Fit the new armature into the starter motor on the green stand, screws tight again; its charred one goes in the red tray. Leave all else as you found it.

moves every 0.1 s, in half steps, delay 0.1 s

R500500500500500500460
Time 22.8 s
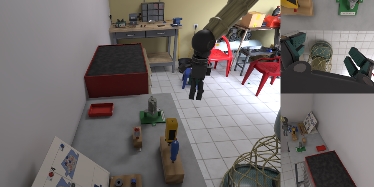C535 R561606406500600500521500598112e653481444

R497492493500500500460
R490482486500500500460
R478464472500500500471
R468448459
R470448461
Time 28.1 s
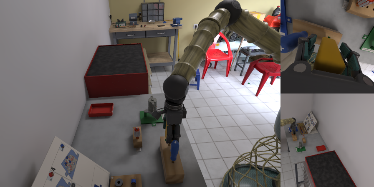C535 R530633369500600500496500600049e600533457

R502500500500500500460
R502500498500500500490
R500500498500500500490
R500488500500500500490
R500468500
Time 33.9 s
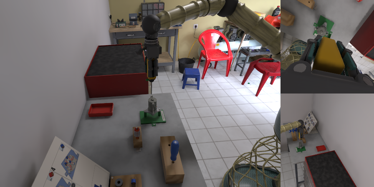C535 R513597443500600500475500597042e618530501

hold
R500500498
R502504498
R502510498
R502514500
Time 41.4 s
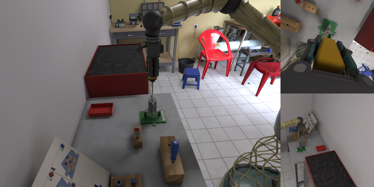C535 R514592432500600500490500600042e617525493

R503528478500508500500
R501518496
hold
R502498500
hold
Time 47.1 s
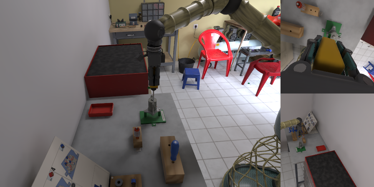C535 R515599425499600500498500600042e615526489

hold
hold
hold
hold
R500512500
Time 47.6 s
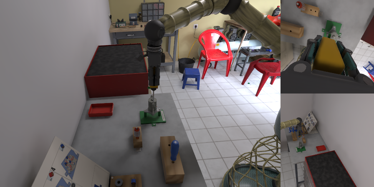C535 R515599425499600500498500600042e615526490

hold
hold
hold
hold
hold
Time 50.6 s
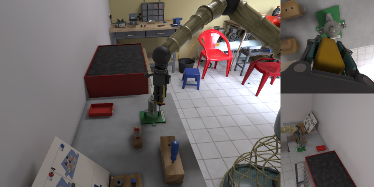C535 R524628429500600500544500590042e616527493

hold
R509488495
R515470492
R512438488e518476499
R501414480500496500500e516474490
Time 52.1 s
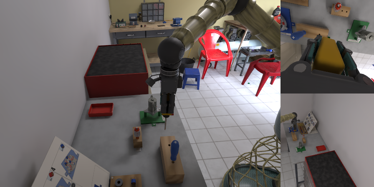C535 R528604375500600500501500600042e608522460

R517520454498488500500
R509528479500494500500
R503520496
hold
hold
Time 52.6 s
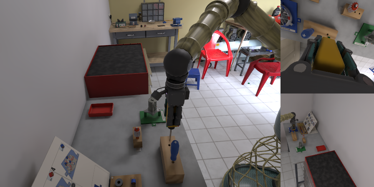C535 R530610368500600500495500600042e606523456

hold
R502514500e493510505
R502530502
R500540502
R500540500
R500534500
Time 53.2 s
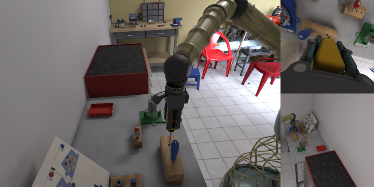C535 R530617369500600500495500600042e604526457

R500522500
R502510500
hold
hold
hold
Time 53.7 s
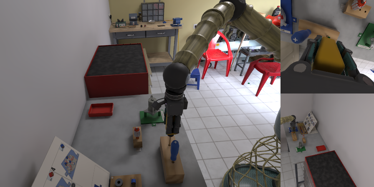C535 R530621369500600500495500600042e603527456

R500514500e493512503
R500530498
R500542498
R500544498
R502538500
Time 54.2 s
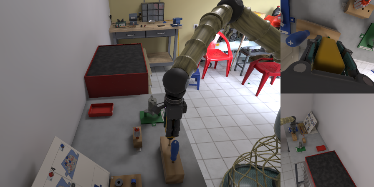C535 R530627369500600500495500600042e602530456

R502524500e491516505
R500508500e495510505
R500506500
hold
hold
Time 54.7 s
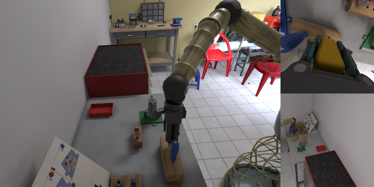C535 R530633369500600500495500600042e600533456

hold
hold
hold
hold
hold
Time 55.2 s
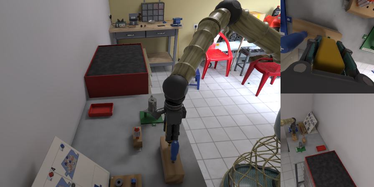C535 R530633369500600500496500600042e600533456

hold
hold
hold
hold
hold
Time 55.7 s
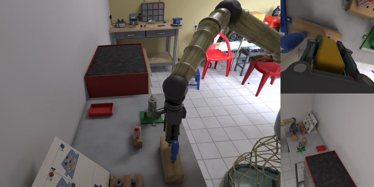C535 R530633369500600500496500600042e600533456

hold
hold
R500498500
hold
hold
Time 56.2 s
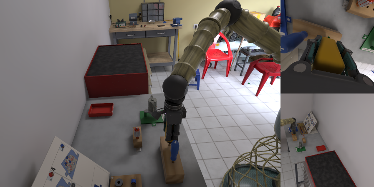C535 R530633369500600500495500600042e600533456

hold
R500500498500500500540
R500500500500500500540
R500500500500500500540
R500500500500500500531
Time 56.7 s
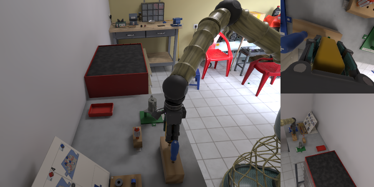C535 R530633369500600500495500600054e600533456

hold
hold
R500498500
R500484500
R500464500
R502426500e517472509
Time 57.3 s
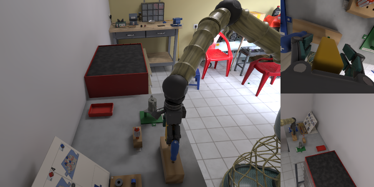C535 R530632369500600500495500600085e600532456

R502396500e524464512
R498396512e526464514
R494420527
R485460556500498500500
R479498586e509504560
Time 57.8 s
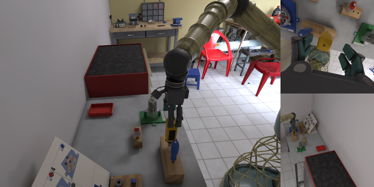C535 R530608372500600500495500600085e606523459

R473520607e506518576
R469530621500498498500e508522580
R471532621e508524576
R471530619500498500500e511524575
R471530619e513524571
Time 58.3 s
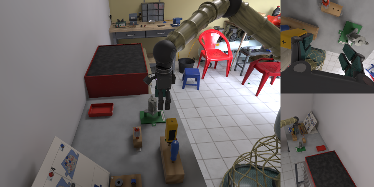C535 R522612400500600500494500600085e609527479

R471532621500498500500e514526567
R475534609e511528558
R478534590e507526546
R485538556e500522526
R494538525e496518512
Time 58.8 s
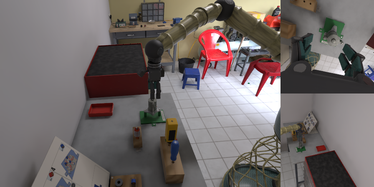C535 R515623432500600499492501600085e612536497

R499526506e495512503
R500508500
hold
hold
hold
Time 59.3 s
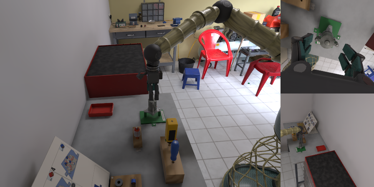C535 R515627434500600500492500600085e611538498

hold
hold
R500500498
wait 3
R500514498500498500516
R500534498
R500554500
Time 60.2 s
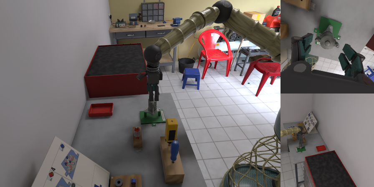C535 R515631434500600500491500600097e610539497

R500564500e486528502
R500556500e486528502
R500542500e490520500
R500520498e496508499
Re498502500
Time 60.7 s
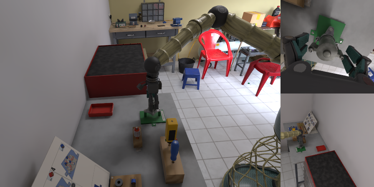C535 R514643434500600500491500600101e608544497

hold
hold
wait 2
R500498500500502500460
R500498500500502500460
R500500500500500500460
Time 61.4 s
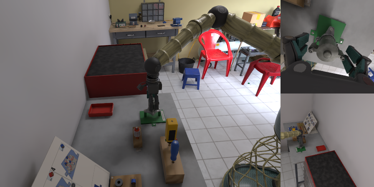C535 R514643434500600500492500600094e607544497

R500500498500500500460
R500502498500500500490
R500502498500500500490
R500500500500500500490
R500496500
R500492500
R500486498
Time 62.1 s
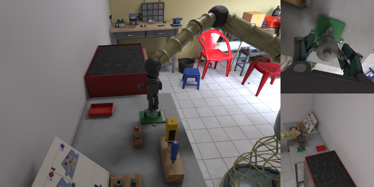C535 R514643434500600500492500600078e608544497

R500484498
R500486498
R500488500
hold
hold
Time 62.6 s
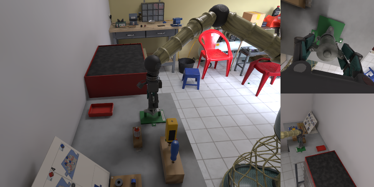C535 R514640434500600500492500600078e608543497

hold
R500480498
R502458498e508488503
R502426500e516476504
R498412500e517468497
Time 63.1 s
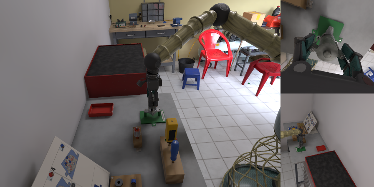C535 R515634434500600500492500600078e610540498

R486426502e508476489
R471458504e493496483
R442498507e470524471
R417530511e452550460
R405550513e445564451
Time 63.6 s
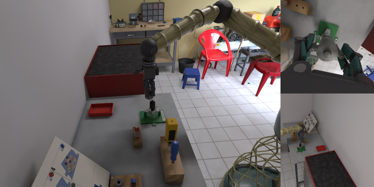C535 R508622435500600499492501600078e609539494

R405562511e444574445
R418578509e449580450
R434594510e456582459
R458600508e468572475
R479596503e480558487
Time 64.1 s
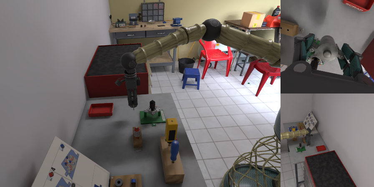C535 R483644439501600499492501600078e593564479

R492570499e489540494
R500544500
R502526502
R502520500
R500510500
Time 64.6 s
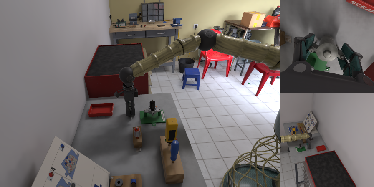C535 R481658439500600500492500600078e591570478

hold
hold
R500504498500500500523
hold
hold
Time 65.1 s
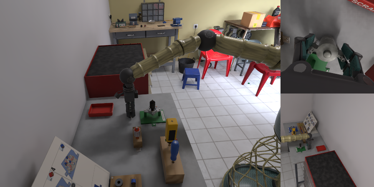C535 R482660439500600500492500600081e590571478

hold
hold
hold
R500488500
R500468500
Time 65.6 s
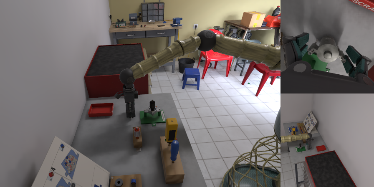C535 R481660439500600500492500600100e590571478

R502434500500498500500
R504400499502494500500e514452504
R512386498506484503500
R523394495511470506500
R534416491517452509500
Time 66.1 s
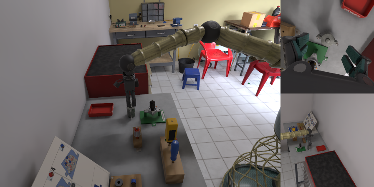C535 R483637439498600503483497598100e594560479

R545448487521436509500e534434526
R551476488524428512500e537444534
R551494488526426512500e539452536
R553502486526422512500e539454536
R553506484526422512500e539458536
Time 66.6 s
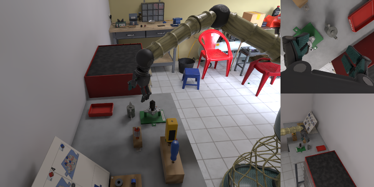C535 R497628435477595519425470559100e606539488

R555506486527424510500e537462532
R555506486531426509500e535464524
R553506484538430506500e527462506
R553506484546436501500e519456481
R553506484553438500500e516452464
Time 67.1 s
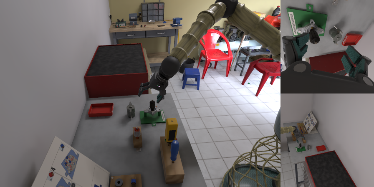C535 R512630431455585526411457486100e614528492

R555506484557440499500e515452458
R555504486557440499500e515452454
R553506486555440498500e517454454
R542512490551444500500e513464457
R525522496546450501500e502478462
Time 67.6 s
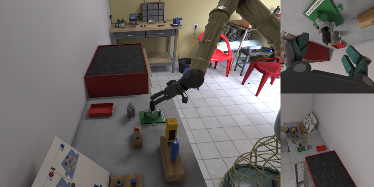C535 R526632427436569535438482423100e619515480

R497538508536460500500e486502472
R464552521522474499500e472528485
R450554525512486500500e466540497
R454544521e469538501
R472526514e481526503
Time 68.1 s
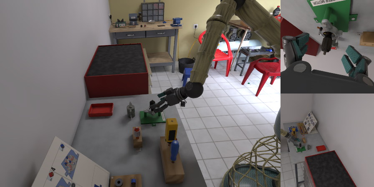C535 R519644432429562533458500409100e612521476

R489510506
hold
hold
hold
R500498498500500500460
R500498498500500500460
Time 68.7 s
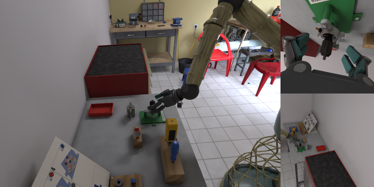C535 R517646433429561533457500410100e611523476

R500500500500500500460
R500500500500500500460
R500500500500500500460
R502500498500500500460
R502500498500500500468
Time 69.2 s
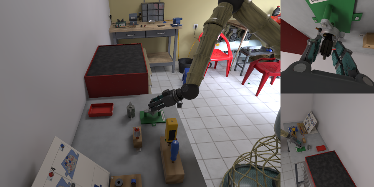C535 R517645433429561533457500409031e611523476

hold
R500488500
R500470500
R500442498e529466507
R500412498500502500500e541454508
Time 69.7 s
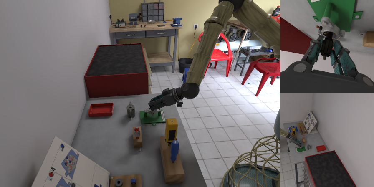C535 R517641433429562533457500409031e615519477

R492416501492506501500
R476446500481514503500
R453482501467526505500
R431510501450536506500e470554536
R419520500442542509500e461574544
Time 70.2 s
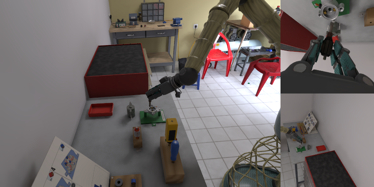C535 R510627433432566532444482419031e617519483

R417524503438546511500e459580542
R415524501436548510500e462580537
R415522501436546510500e465580531
R415522501436546510500e466580525
R415522501436546510500e469578519
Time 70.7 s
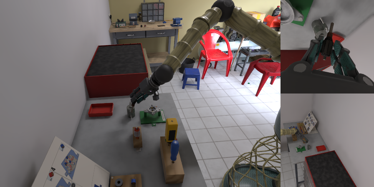C535 R489633433438576519423445467031e608537490

R415522501436548510500e469582515
R415522503438548511500e470582510
R415524511438550509500e471578502
R418524520439550505500e474580500
R421522528437552500500e472584496
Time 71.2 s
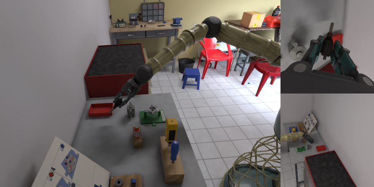C535 R465640434437577502429441538031e599559493

R421524540438552494500e475586490
R424524549441552491500e475586480
R429522552445552489500e474584470
R440518545453544491500e476570462
R458514534467532493500e485548465
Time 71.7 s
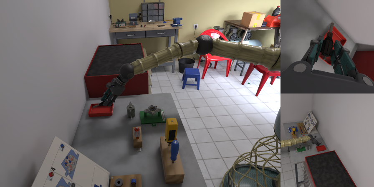C535 R442647447440579487463487592031e591586486

R477506519480518497500
R493500507494508499500
R500496500500502500500
hold
hold
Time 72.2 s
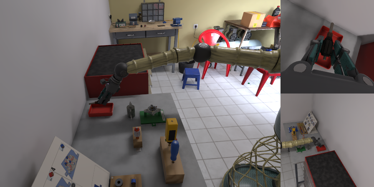C535 R438648451441579484475500597031e589590483

R505520497
R509542495500502500500
R507556497
R504558499
R502546498
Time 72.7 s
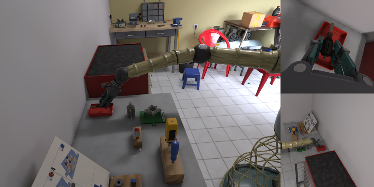C535 R439656450441579485475500597031e589593483

R500524498
R502508498
hold
hold
hold
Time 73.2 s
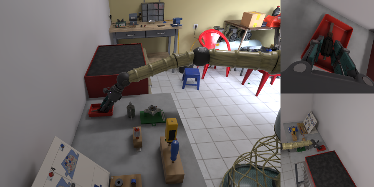C535 R439663450440579485475500597031e589596483

R500500500
hold
hold
hold
R500498500
hold
hold
hold
R500500500500500500517
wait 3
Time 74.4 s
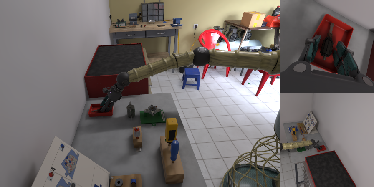C535 R439663450441579485475500597049e589596482

R500496498
R500480498
R502458498
R507426495
R515408482501502496500
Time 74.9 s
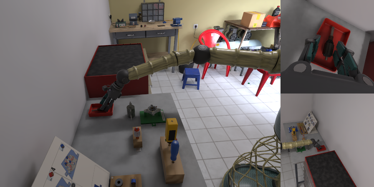C535 R439654450441579485475500597049e590590484

R533414459502502488500e506436501
R551434435503504480500e505436491
R563456419504506476500e505440483
R573468410504506474500e500444474
R575474407504506472500e499450465
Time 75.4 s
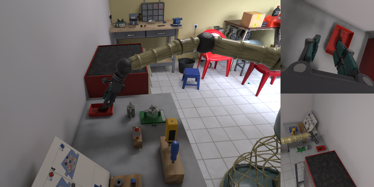C535 R454638432454588489480501598049e591572481

R575474407504506472500e496456459
R575476406504506472500e495460453
R576476405504506472500e494466448
R578474405505506470500e494470444
R578474405505506470500e495476441
